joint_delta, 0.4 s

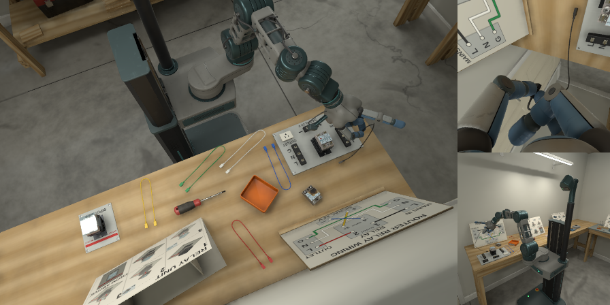R joints -7 94 17 87 -33 34 -101, 418 -493 1104, 49 -50 -72, 72 70 0, 1, tips 0 -7 155, -24 0 99, 0 13 156, -126 0 136. Torso joints 573. Base. Camera -63 -754 1996, 8 38 -92, 92 -38 -7

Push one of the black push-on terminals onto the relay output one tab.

R514491505486486512504499t500512492i500500501m500487493r500500499
